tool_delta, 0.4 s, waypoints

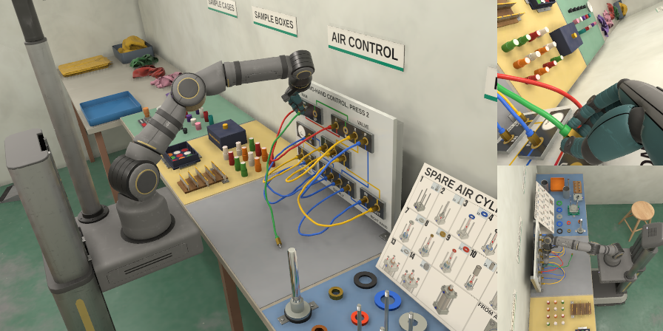R 89 585 1397, 28 95 14, -44 0 90, 9, tips 13 30 105, 18 51 105, 3 51 105. Base. Camera 881, -6 48 88, 99 12 0

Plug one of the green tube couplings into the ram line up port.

R499496511500500500491t501518493i499489496m500496498 B500500500
